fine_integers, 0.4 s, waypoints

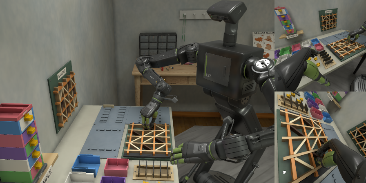R 414 -148 31, 4 -4 -100, 99 12 3, 3, tips 15 37 124, 24 55 125, 7 55 125, -9 36 62, -21 40 53. L 533 271 146, -26 -46 -85, -70 70 -16, 96, tips 15 12 123, 21 -106 124, 4 -106 125, -13 -107 122, -28 -104 102. Base. Camera 1103 815 731, -50 -78 -38, -84 54 -2
41418,-14769,3069,20470,23082,-78,289,1504,3710,12376,2389,5481,12519,699,5516,12503,-939,3567,6187,-2097,4011,5335,53337,27146,14577,9677,-24819,4842,9600,1506,1198,12309,2108,-10565,12424,399,-10619,12530,-1252,-10690,12154,-2813,-10437,10222,0,0,0

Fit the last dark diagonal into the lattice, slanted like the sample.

41399,-14703,2735,20467,23081,-79,42,1554,4309,12226,2338,5177,12417,648,5212,12399,-943,3514,6237,-2078,4016,5324,53343,27130,14581,9677,-24821,4836,9600,1506,1197,12309,2108,-10565,12424,399,-10619,12530,-1252,-10690,12154,-2813,-10437,10222,1,-4,0
